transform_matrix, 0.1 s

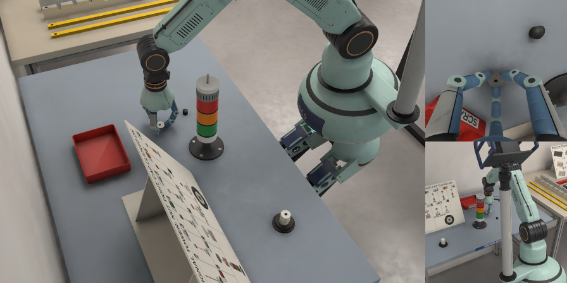R 521 -64 796, 0 1 -100, -40 91 1, 22, tips 0 -20 146, 17 9 146, -16 9 146. Base. Camera 768 804 1712, -29 -61 -74, -91 41 2
matrix: -0.915 -0.403 -0.002 0.521 -0.403 0.915 0.007 -0.064 0.000 0.007 -1.000 0.796; gripper: 0.022; thumb: 0.000 -0.020 0.146; index: 0.017 0.009 0.146; middle: -0.016 0.009 0.146
base: 0.000 0.000 0.000

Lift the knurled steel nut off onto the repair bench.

matrix: -0.911 -0.411 -0.003 0.521 -0.411 0.911 0.007 -0.064 0.000 0.007 -1.000 0.796; gripper: 0.021; thumb: 0.000 -0.021 0.146; index: 0.018 0.009 0.146; middle: -0.017 0.010 0.146
